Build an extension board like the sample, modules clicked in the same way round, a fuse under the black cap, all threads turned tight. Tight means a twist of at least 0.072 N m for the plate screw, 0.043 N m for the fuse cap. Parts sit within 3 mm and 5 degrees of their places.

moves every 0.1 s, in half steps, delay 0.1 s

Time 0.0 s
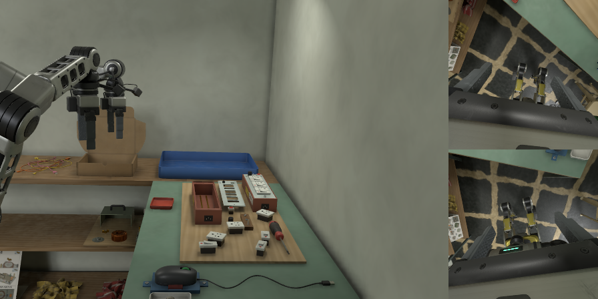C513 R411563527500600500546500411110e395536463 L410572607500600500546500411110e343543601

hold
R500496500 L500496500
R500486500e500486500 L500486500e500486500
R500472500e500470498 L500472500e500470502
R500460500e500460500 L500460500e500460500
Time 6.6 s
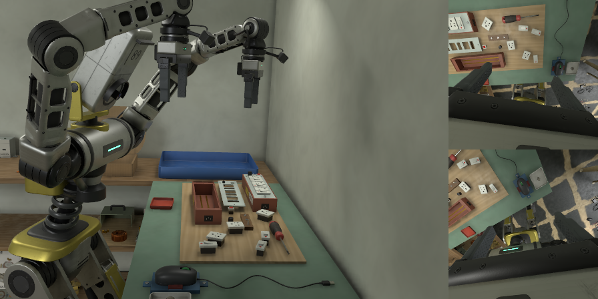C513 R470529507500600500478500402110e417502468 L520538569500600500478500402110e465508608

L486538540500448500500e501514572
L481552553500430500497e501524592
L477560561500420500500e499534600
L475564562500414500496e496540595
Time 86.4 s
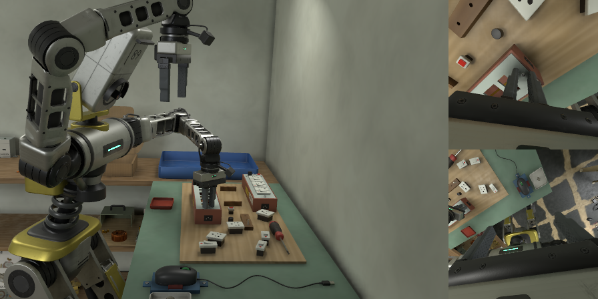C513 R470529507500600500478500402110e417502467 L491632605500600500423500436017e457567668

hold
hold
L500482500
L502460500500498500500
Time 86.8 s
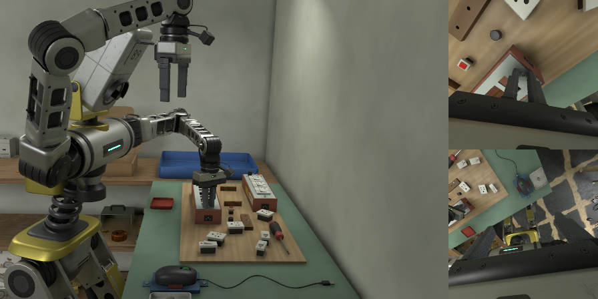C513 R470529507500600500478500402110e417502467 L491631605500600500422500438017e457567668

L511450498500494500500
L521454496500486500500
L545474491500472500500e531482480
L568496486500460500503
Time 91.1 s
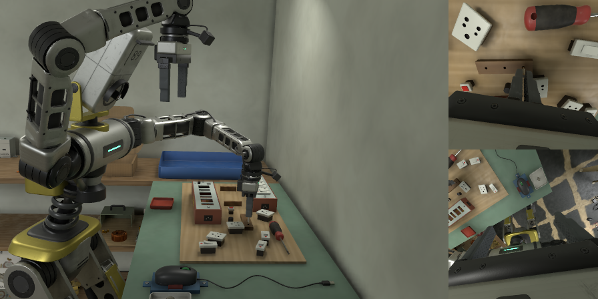C513 R470529507500600500478500402110e417502467 L526633597500600500484500401005e479565650

L481432531500480500500e472474527
L467460552500464500500
L455486568500452502500
L448498581500444502500
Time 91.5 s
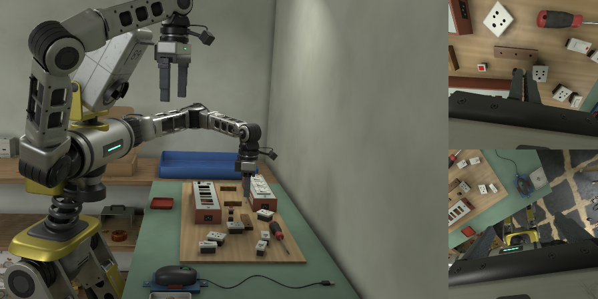C513 R470529507500600500478500402110e417502467 L522618604501600500500500400005e472560657

L445500585500440500500
L445500587502440500500
L445500587502440502500
L445500587500440502500
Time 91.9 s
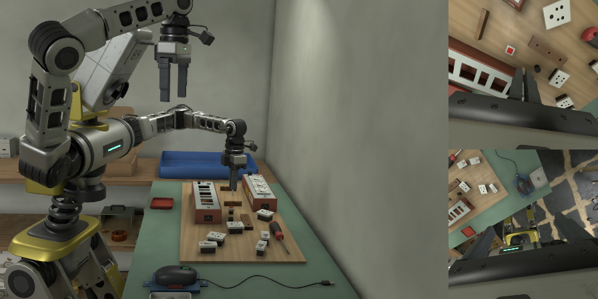C513 R470529507500600500478500402110e417502467 L511618622501600500543500410005e455565669

L445500587500440500500
L445500587500440500500
L445500587502440500500
L445502587502440500500e415536507
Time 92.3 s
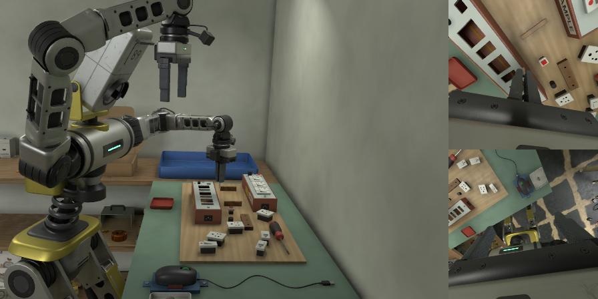C513 R470529507500600500478500402110e417502467 L499618642500600499579499438005e435570676

L445502587500440500500
L445500587500440502500
L445500585500442502500
L454502572502450500500e442498494
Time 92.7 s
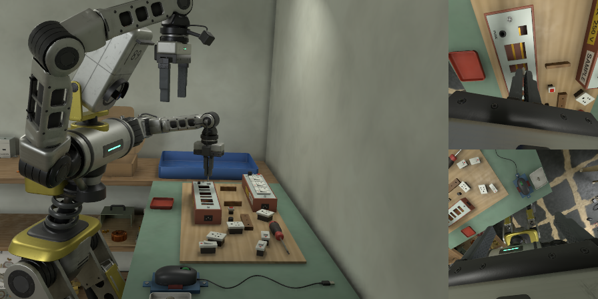C513 R470529507500600500478500402110e417502467 L487618661500600499598500480005e418577677

L463506558502460500500e454488494
L478518534500476500500e472484496
L490528516500490500500
L497520505
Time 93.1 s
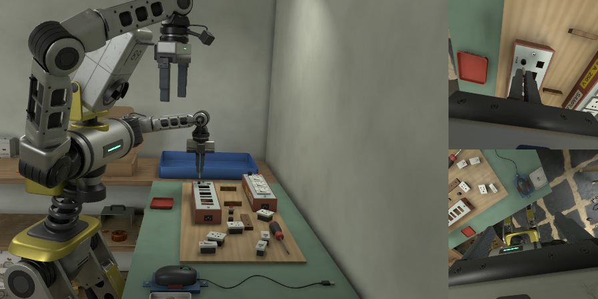C513 R470529507500600500478500402110e417502467 L479620674500600500599500510005e407576675

hold
L500500500500500500500
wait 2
L502502500
L504504501
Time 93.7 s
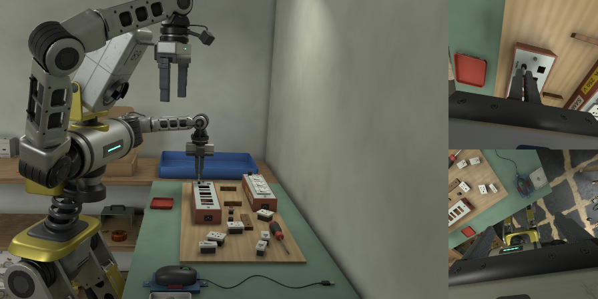C513 R470529507500600500478500402110e417502467 L478623674500600500599500511005e407575675

L502506500
L500508500
L500506500
L500506500
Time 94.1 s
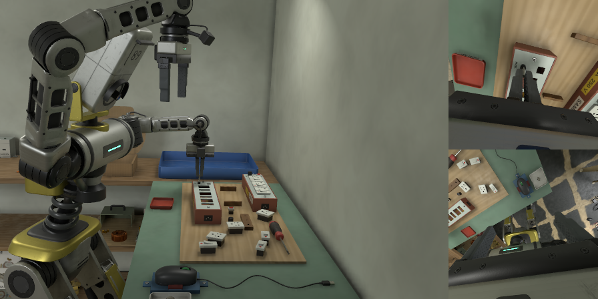C513 R470529507500600500478500402110e417502467 L479624675500600500599500511005e407575675

hold
hold
hold
L500510498
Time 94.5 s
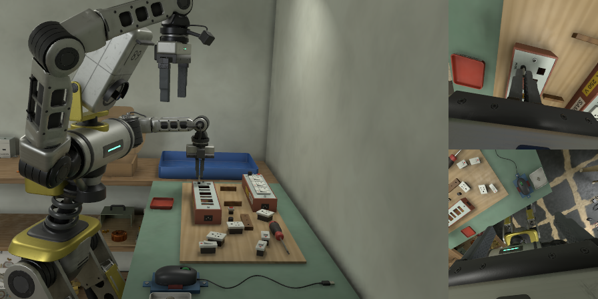C513 R470529507500600500478500402110e417502467 L479625675500600500599500511005e407575675

L500520498
L500522500
L500518500
L500512500
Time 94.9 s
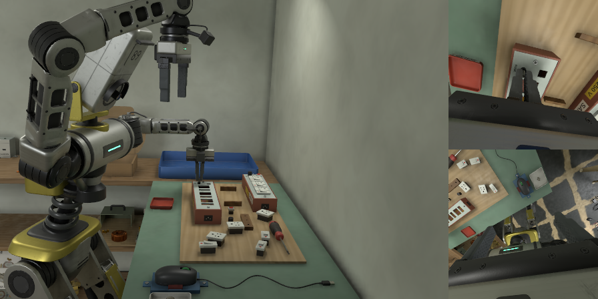C513 R470529507500600500478500402110e417502467 L479629674500600500599500511005e407575675

L500506500500500500511
hold
hold
hold
